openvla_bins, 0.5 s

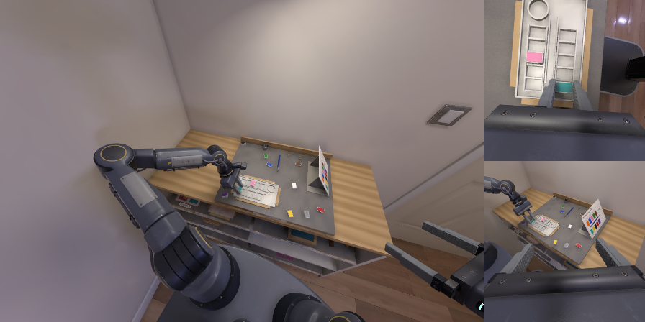R 364 165 343, -32 -27 91, 93 -28 25, 110. L -11 131 767, 40 69 60, -30 72 -63, 29. Base. Camera 714, 0 -66 -75

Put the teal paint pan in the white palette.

128 128 128 128 128 128 255 128 130 131 128 128 128 103 128 128 128
